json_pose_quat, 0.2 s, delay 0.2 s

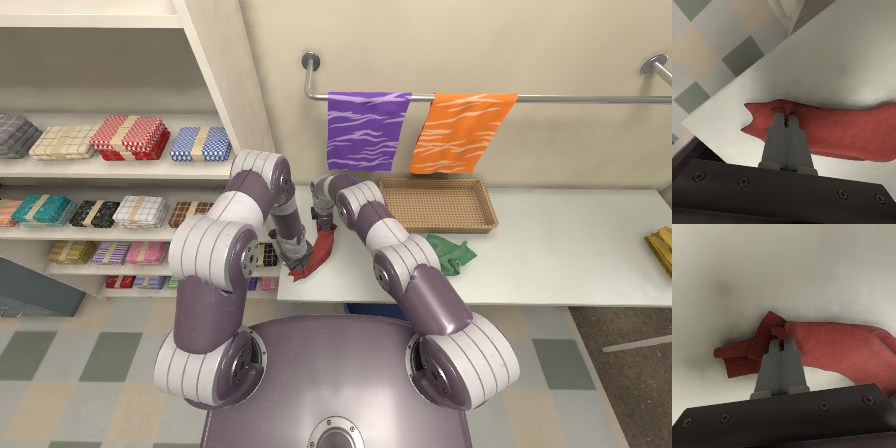R 545 39 23, 0 -1 -100, -99 -13 0, 4. L 387 122 23, 1 0 -100, 70 -71 0, 3. Base. Head 0 57. Camera 13 1 876, 54 0 -84, 0 -100 0
{"right": {"position": [0.545, 0.039, 0.023], "rotation": [0.003, 0.753, -0.658, 0.003], "gripper": 0.004}, "left": {"position": [0.387, 0.122, 0.023], "rotation": [0.001, 0.926, 0.378, 0.003], "gripper": 0.003}, "base": [0.000, 0.000, 0.000], "head": [0.002, 1.001]}

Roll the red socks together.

{"right": {"position": [0.549, 0.039, 0.016], "rotation": [0.003, 0.753, -0.659, 0.003], "gripper": 0.020}, "left": {"position": [0.384, 0.126, 0.016], "rotation": [0.001, 0.926, 0.378, 0.002], "gripper": 0.020}}
